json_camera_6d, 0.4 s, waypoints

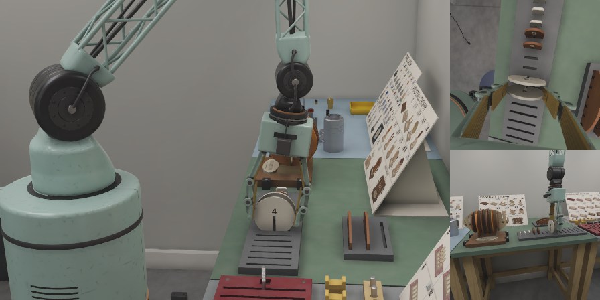R 121 154 1708, -11 94 31, 98 14 -10, 98. Base. Camera 700, -3 -95 -29
{"arm": {"position": [0.121, 0.154, 1.708], "rotation": [0.138, -0.294, 0.946, 0.985, 0.144, -0.099], "gripper": 0.098}, "base": [0.000, 0.000, 0.000]}

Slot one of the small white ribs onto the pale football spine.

{"arm": {"position": [0.121, 0.152, 1.708], "rotation": [0.138, -0.294, 0.946, 0.985, 0.144, -0.099], "gripper": 0.088}, "base": [0.000, 0.000, 0.000]}
